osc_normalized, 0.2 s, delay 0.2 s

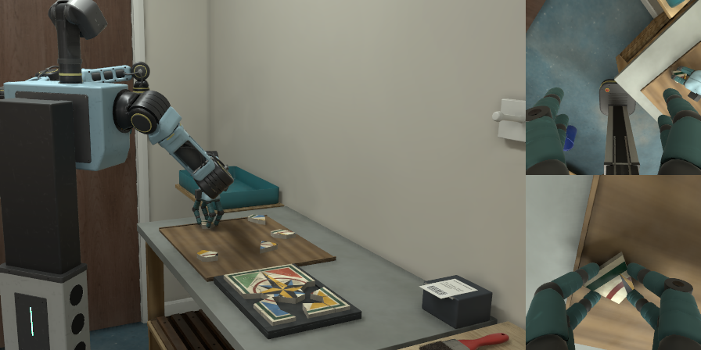R 477 -221 32, 0 0 -100, -43 -90 0, 30, tips 19 -24 130, 19 23 131, -19 24 131, -19 -24 131. L 511 55 326, 0 0 -100, 0 -100 0, 112, tips 19 66 131, 19 -66 131, -19 -66 131, -19 66 131. Base. Camera -1296 -1051 636, 92 33 -22, 34 -94 2

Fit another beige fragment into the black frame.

[-0.087, -0.061, 0.052, 0.000, -0.003, -0.267, 0.73, -0.003, 0.006, -0.004, 0.000, -0.012, -0.003, 0.000, -0.016, -0.004, 0.000, 0.010, -0.003, 0.000, 0.000, 0.000, 0.000, 0.000, 0.000, -1.00, 0.000, 0.000, 0.000, 0.000, 0.000, 0.000, 0.000, 0.000, 0.000, 0.000, 0.000, 0.000, 0.000, 0.000, 0.000]
